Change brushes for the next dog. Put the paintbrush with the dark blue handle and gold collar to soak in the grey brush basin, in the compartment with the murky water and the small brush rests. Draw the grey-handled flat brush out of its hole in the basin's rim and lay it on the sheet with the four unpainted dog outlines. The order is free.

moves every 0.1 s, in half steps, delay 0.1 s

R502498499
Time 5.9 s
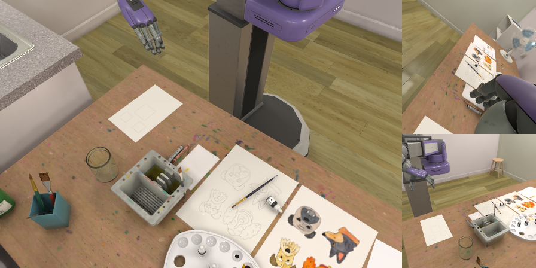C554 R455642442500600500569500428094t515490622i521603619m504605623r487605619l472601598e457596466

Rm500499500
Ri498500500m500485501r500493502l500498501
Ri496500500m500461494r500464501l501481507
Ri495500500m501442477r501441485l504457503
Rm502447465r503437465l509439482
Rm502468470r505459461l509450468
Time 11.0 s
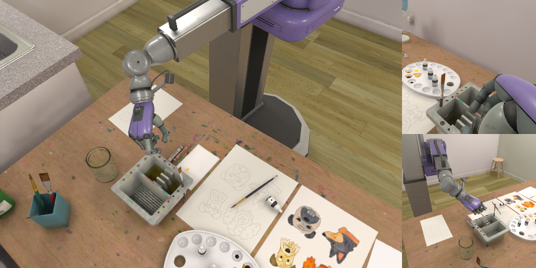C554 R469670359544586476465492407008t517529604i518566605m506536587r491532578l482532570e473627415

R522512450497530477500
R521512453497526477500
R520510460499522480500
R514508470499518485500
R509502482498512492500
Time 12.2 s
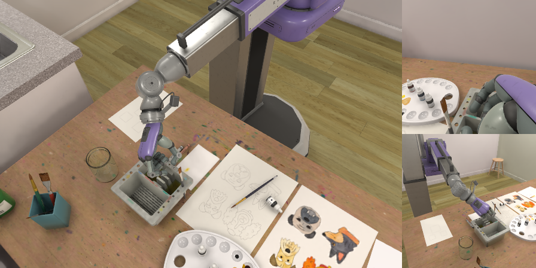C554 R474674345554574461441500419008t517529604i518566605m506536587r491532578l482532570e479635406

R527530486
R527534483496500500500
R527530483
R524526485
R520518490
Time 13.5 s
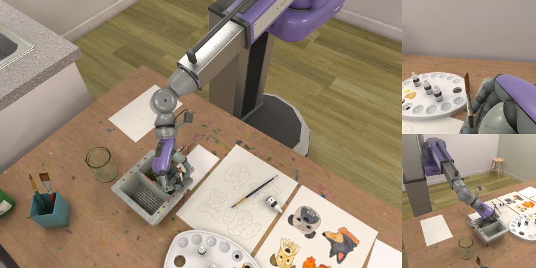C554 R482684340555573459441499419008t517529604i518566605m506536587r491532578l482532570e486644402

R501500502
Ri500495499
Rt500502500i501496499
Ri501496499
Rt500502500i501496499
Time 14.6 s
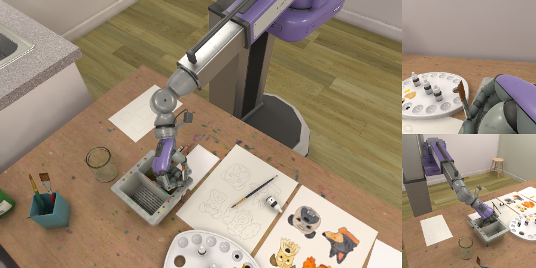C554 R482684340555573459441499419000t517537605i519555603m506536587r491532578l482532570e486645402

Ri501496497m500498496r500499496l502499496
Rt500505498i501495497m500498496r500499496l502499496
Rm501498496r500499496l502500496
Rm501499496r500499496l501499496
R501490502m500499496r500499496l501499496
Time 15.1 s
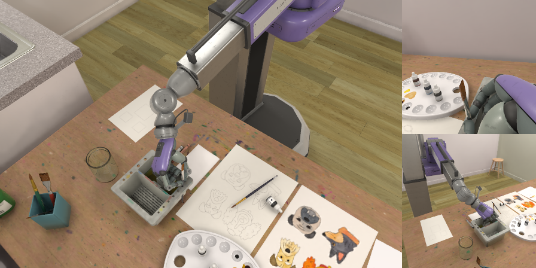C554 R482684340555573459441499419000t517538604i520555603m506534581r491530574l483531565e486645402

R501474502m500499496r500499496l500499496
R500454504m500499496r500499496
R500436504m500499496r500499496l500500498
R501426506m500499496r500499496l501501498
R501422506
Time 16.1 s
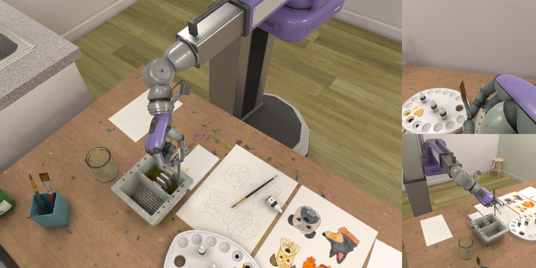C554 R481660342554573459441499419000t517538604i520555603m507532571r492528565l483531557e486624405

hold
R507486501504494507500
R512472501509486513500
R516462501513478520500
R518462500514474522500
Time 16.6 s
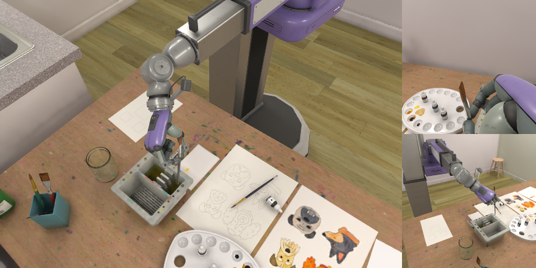C554 R482657343553577464445499417000t517538604i520555603m507533570r492529564l483531556e486620403

R522464500513474525500
R523470501512474528500
R525478501510472528500
R525484501510472528500
R525490501509472527500
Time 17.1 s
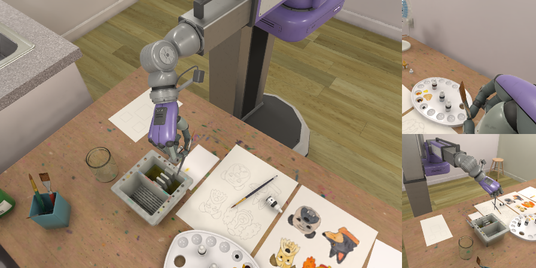C554 R487650343540590483465498406000t517538604i520555603m507533570r492529564l483531556e490608398

R526494502508474528500
R526502502506474529500
R526506502504472529500
R528510501503472528500
R526514502501474529500
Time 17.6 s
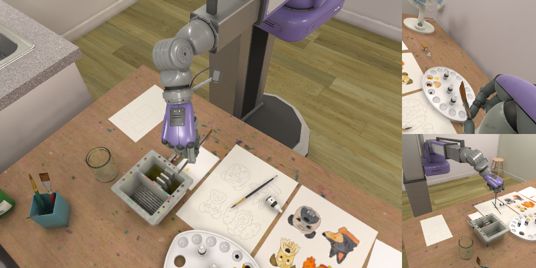C554 R492650344519598497489499401000t517538604i520555603m507533570r492529564l483531556e497604393

R527520504500474530500
R527524504500474530500
R527528504498474530500
R526532502497474529500
R524536503494474528500
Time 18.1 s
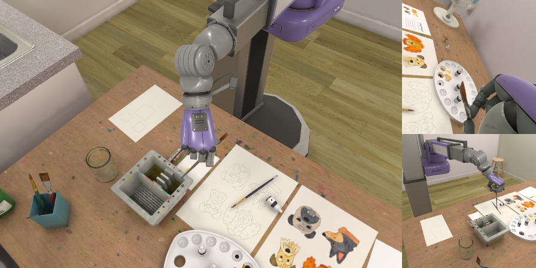C554 R497655344494600498512499401000t517538604i520555603m507533570r492529564l483531556e508607393

R526538502492474529500
R525542505492474529500
R523544506491472530500
R522548504490472528500
R522550504487474527500
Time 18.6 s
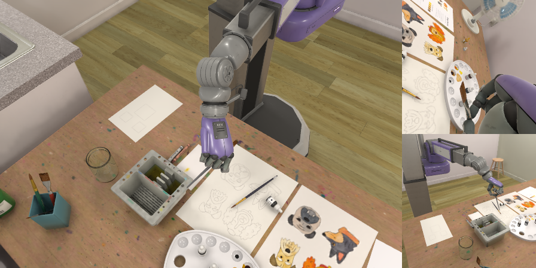C554 R502666345470595489535500406000t517538604i520555603m507533570r492529564l483531556e517616397

R521552505486474525500
R521554505486474525500
R518556504485474523500
R518558504483472524500
R516560505482472523500
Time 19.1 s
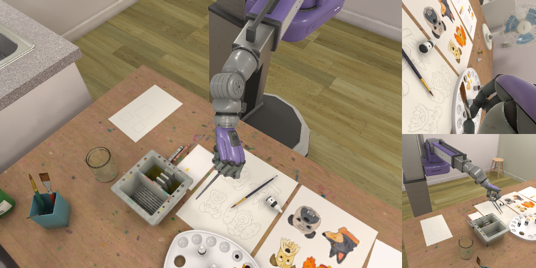C554 R506679345455584469555500417000t517538604i520555603m507533570r492529564l483531556e524631403

R513564504482474523500
R511572503488484515500
R511576503494492505500
R510568502
R505556502
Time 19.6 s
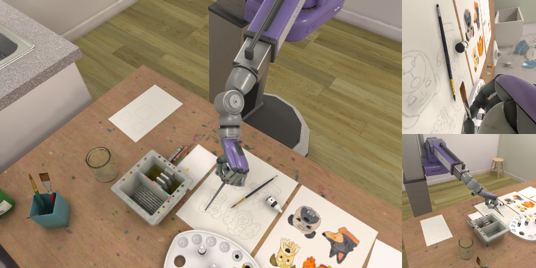C554 R509696345450572452569500427000t517538604i520555603m507533570r492529564l483531556e526649408

R503538501t502505497
R500524500
R500512500
hold
hold
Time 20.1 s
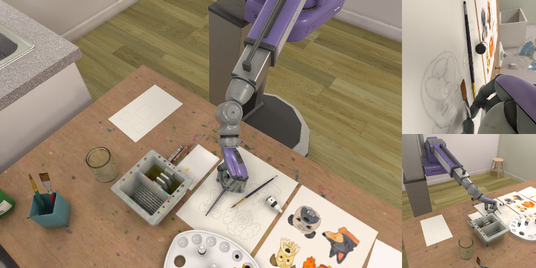C554 R510705345450572452569499428000t518538604i520555603m507533570r492529564l483531556e526657407

R503498501
hold
Rt500502499i500497499r500500499
Rt499500500i500499500r499500500l499500500
Rt500499500i500501500r499500500l499500500
Rr500500499l501500500
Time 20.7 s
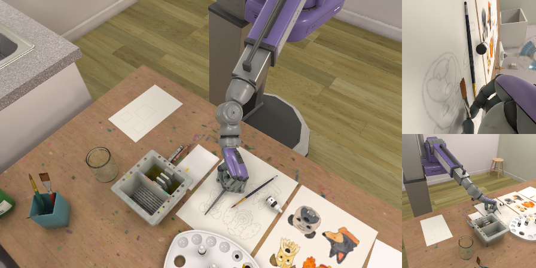C554 R510706345450572452569499428000t518538604i520555604m507533570r492529564l482531556e526657407

Rt500499500i500501500r501500500l501500500
Rt500498500i500501500
Rt500494501i499505501m500500501r500500501l500500501
Rt500492500i499508501m500501508r499501507l500499505
Rt500495501m500502509r499500506l500500509
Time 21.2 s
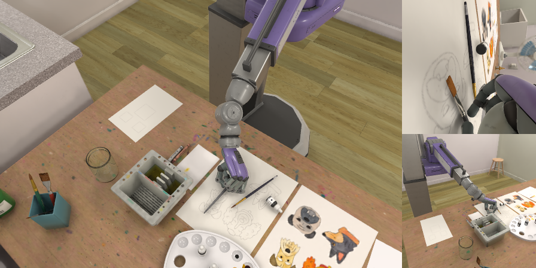C554 R510705345450572452569499428000t518533604i519559604m507533570r492529565l482531557e526657407

Rt500499499i499503500m500502509l500501510
R503492501m499503508r500500505l500501505
R504480500i499500500m499502507r500500505
R512470501504502498500m500501503r500501503l500501502
R522466504509502491500t499501500m500501502r499502504l500501505
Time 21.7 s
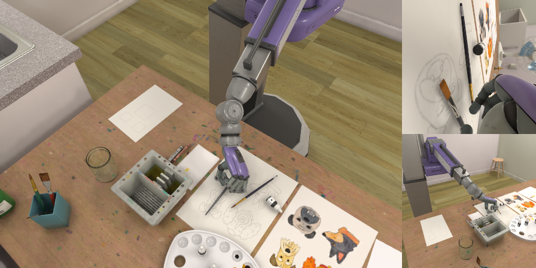C554 R511703345450572452569499428005t518531604i518564604m506536584r492529574l482531565e526656407

R534466505516504483500m500501502l500501505
R545470508520506478500r500501502l500501502
R552476509523508475500m500500502l500500502
R560484512524508472500
R565490512524508472500m500500501
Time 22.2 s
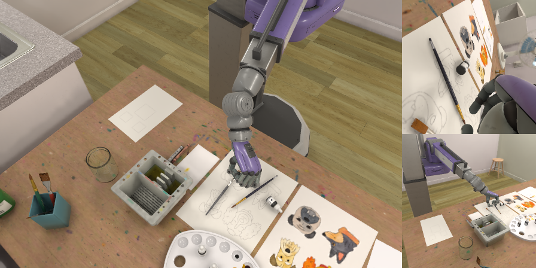C554 R520697347460584464566500425004t517531604i518564605m506536586r491531578l482532569e530646405

R567496512524506472500
R564500510523506470500
R556506509523508470500
R549510508521508471500
R539512507519506472500
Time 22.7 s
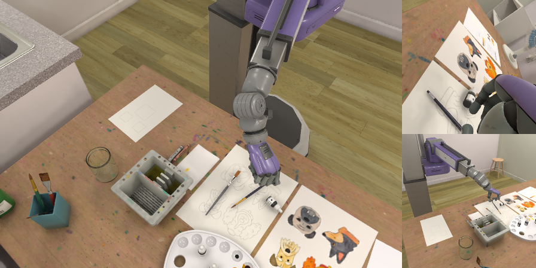C554 R537697350483598487560499420004t517532604i518564605m506536586r492531578l482532570e536641400

R525510505517504476500
R513510502514504479500
R505506502511504486500
hold
hold
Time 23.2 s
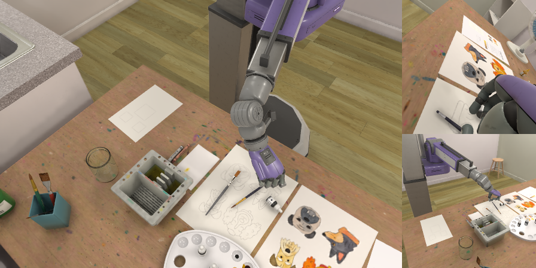C554 R543700352500600499557499418004t517532604i518564605m506536586r492531578l482532570e534644395

hold
hold
hold
R500500500
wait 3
R499506503
R497520504499500498500
R497530504
R498528501
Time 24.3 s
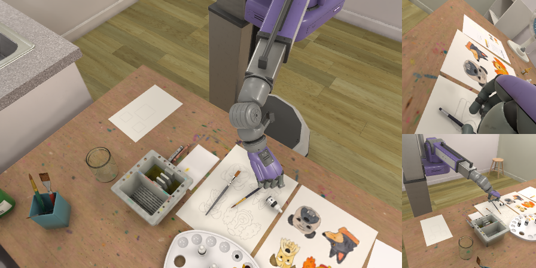C554 R542703352501600499557498418004t517532604i518564605m506536586r492531578l482532570e533645395

R500520500
R502512499
R503508501
hold
R500504500
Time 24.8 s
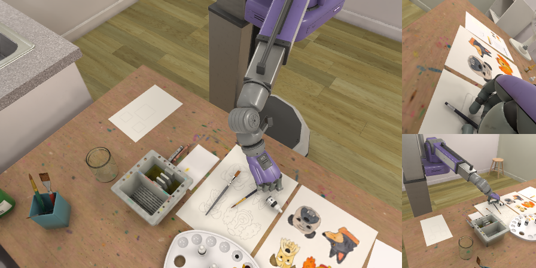C554 R542707352501600499557498418004t517532604i518564605m506536586r492531578l482532570e533650395

R500504500
hold
hold
R501500502
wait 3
R500500500
R502502499
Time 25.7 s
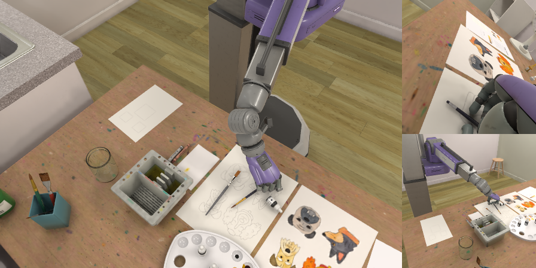C554 R542708352501600499557498418004t517532604i518564605m506536586r492531578l482532570e533651395

R502504499
R501506502
R501506502i500500501
hold
Rt501500501
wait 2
Rt500503501i500497501
R501504502t500505500i500496500
Ri500500501
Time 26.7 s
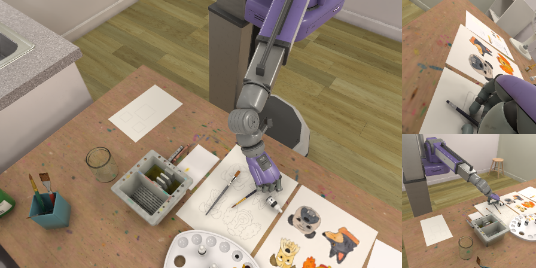C554 R542708352501600498557498418004t517532604i518564604m506536586r492531578l482532570e532651395

hold
hold
Rt500501500
Rt500502500
hold
Rt500502500
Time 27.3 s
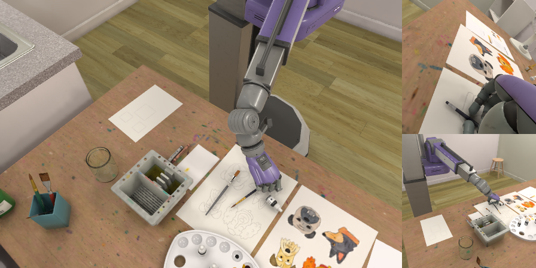C554 R542708352501600498557498418000t517537604i518563604m506536587r492531578l482532570e532651395

R502506499t500502500
hold
Rt500502500
R501504502
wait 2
Rt500498500i500499500
Rt501501498i501496499m500499498r500499497l501500498
R502504499t501503497i501494498m500498496r500499496l502499496
Rt501504497m500498496r500499496
Rt500504499i500496499m500498496r500499496l502499496
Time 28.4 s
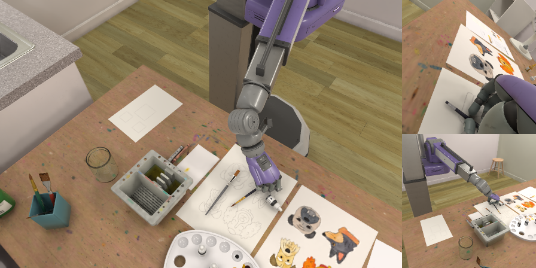C554 R542708352501600498557498418000t518540602i519560603m506536585r492531576l482532569e533651395

Rt500504499i500497499m500498496r500499496l502499496
Rm500499496r500499496
Rm500499496r500499496l501499496
R500498500t501504499i501497499m500499496r500499496
R501494502498500501500i501496499m500499496r500499496l500500497
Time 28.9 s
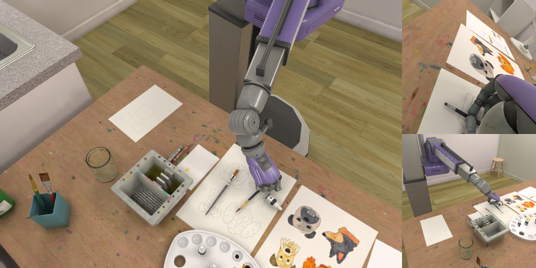C554 R542709352501600499557498418000t518543602i519557602m507533579r492529572l484530563e533651395

R501488502497500504500t501504498m500499496r500499496
R501480502497500506500m500499496r500499496l500501498
R501474502495500507500t500505497i500496498m500500496r500500496
R500472500495500507500l500501498
R502474499497500506500m500500497
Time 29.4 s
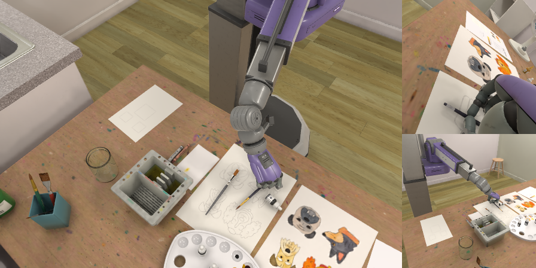C554 R542705352498600496557498418000t518543603i520557603m507532573r492528567l483530558e534648397

R502484499m500500498r500500497
R501494502498500501500
hold
hold
hold
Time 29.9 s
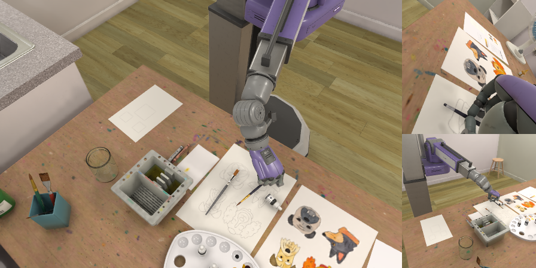C554 R542702352495600494557498418000t518543603i519557603m507532570r492528564l483531557e535645398

R496472500
R490444498
R480432497503510496500
R475438495507520492500
R473448496508530489500
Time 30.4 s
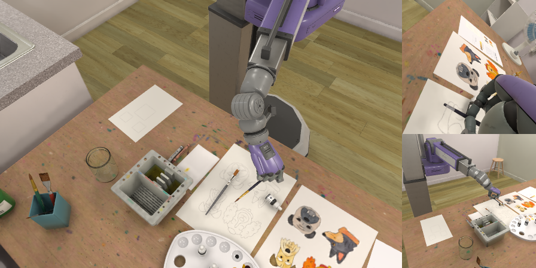C554 R540693352496600495555498417000t518543603i519557603m507532570r492528564l483531557e534638398

R473454496509536486500
R471460497508538485500
R469462496508538485500
R466464495506536486500
R464464496503536485500
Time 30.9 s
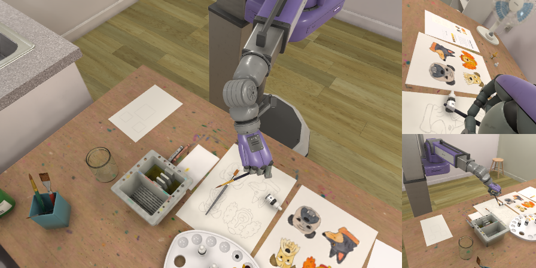C554 R533682351508600502528499404000t518543603i519557603m507532570r492528564l483531557e529629398

R461466495503536485500
R461466495502538483500
R459466494502538483500
R457466495501538484500
R457466495499536485500
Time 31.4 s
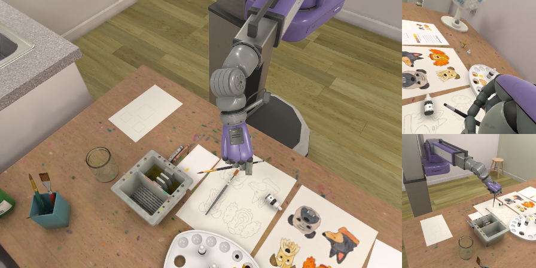C554 R524674350522597500496501400000t518543603i519557603m507532570r492528564l483531557e522623399

R454468494499536485500
R454470494498536483500
R454470494496538484500
R453470495494538485500
R453472495494538485500
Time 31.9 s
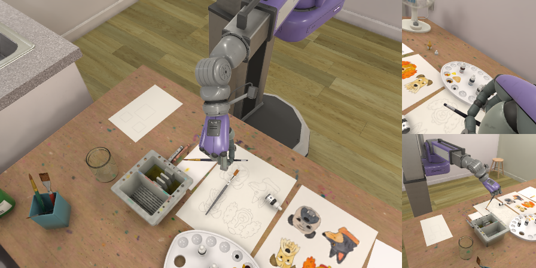C554 R512665348535593489465502406000t518543603i519557603m507532570r492528564l483531557e515618401

R450472494494538485500
R450474494493536486500
R452476494491536487500
R452476494489538488500
R450478494489538488500
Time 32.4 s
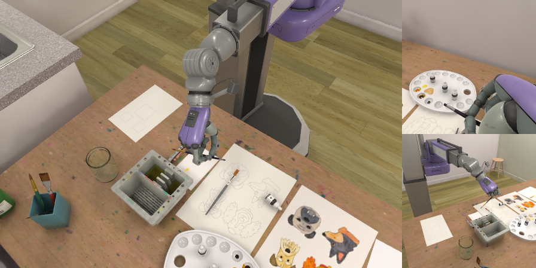C554 R500659346541587471437504422000t518543603i519557603m507532570r492528564l483531557e509616404

R450480494489538488500
R452482494487536489500
R453482493486536491500
R453484495486538491500
R454486494486538491500
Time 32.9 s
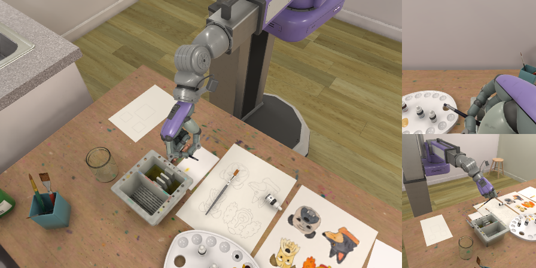C554 R487654343537578450416505446000t518543603i519557603m507532570r492528564l483531557e506615406

R454488494485538492500
R456488493486538494500
R456490493484538495500
R458492493484536495500
R458494493482536496500
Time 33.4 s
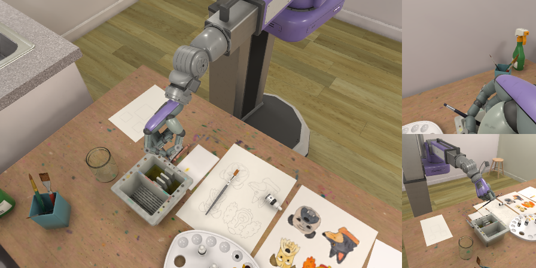C554 R474650341522569431403506475000t517543603i519557603m507532570r492528564l483531557e505616405

R461496493483538498500
R463500494484538499500
R465502493484538499500
R465502493482538500500
R467504492482538500500
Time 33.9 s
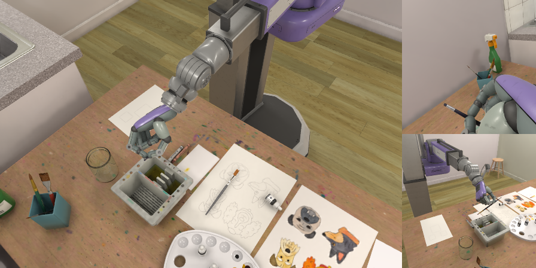C554 R463650339500557418400507505000t517543603i519557603m507532570r492528564l483531557e506621401

R470508495485536501500
R475508495486532503500
R482506496488528504500
R486504498490522503500
R493502499494514501500
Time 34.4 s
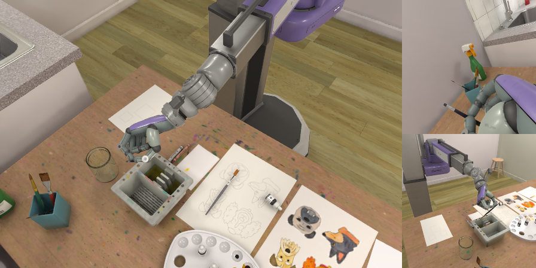C554 R455651337475546415406508532000t517543603i519557603m507532570r492528564l483531557e508627393

hold
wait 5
R503498501
hold
hold
R503512505
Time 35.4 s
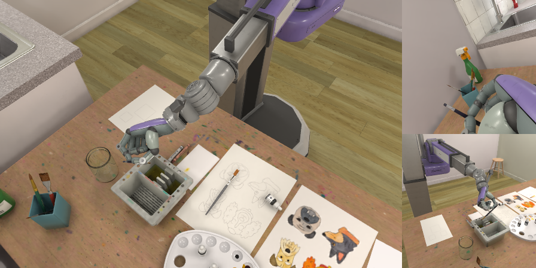C554 R453652337470544415408509538000t517543603i519557603m507532570r492528564l483531557e509628391

R505530509
R505548513
R506560515498500501500
R507564517
R506562515
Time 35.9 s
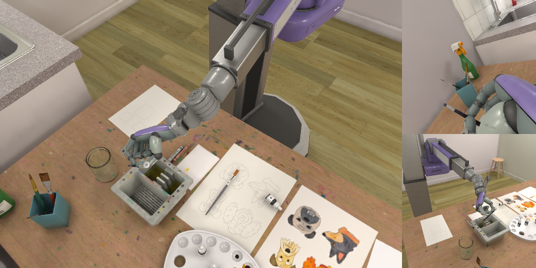C554 R454662340469543415408509538000t517543603i519557603m507532570r492528564l483531557e510635393

R505554513
R504544512
R505532509
R504522507
R503512505500500500500
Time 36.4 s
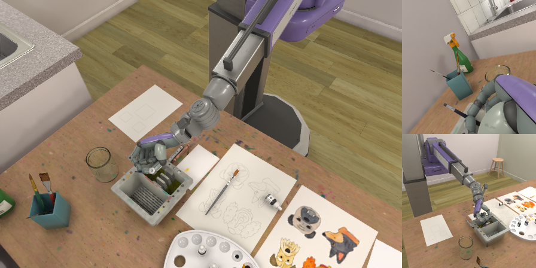C554 R455674343469543415408509538000t517543603i519557603m507532570r492528564l483531557e510646396

hold
hold
hold
Rt500502499i500498499
Rt500501500i500501500r500501500
